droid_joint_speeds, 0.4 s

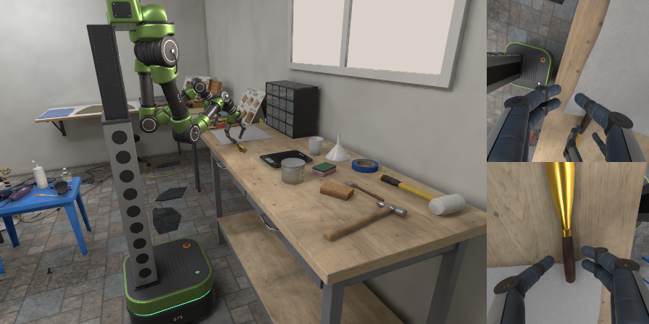R joints -41 12 101 -26 -83 -141, 491 66 49, 0 0 -100, -100 4 0, 40, tips 0 -29 145, 12 28 147, -12 28 147. L joints -7 -12 140 -11 -90 -167, 400 204 115, 0 0 -100, 98 17 0, 20, tips 0 19 145, 12 -18 146, -12 -18 146. Torso joints 688. Base. Camera -102 -1503 547, 35 86 -36, 92 -39 -3

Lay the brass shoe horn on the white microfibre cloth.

[0.00, -0.03, -0.12, -0.01, 0.13, 0.07, 0.69, 0.000, 0.000, 0.000, 0.000, 0.000, 0.000, 0.000, 0.000, 0.000, 0.00, 0.00, 0.00, 0.00, 0.00, 0.00, 0.84, 0.000, 0.000, 0.000, 0.000, 0.000, 0.000, 0.000, 0.000, 0.000, 0.000, 0.000, 0.000, 0.000]
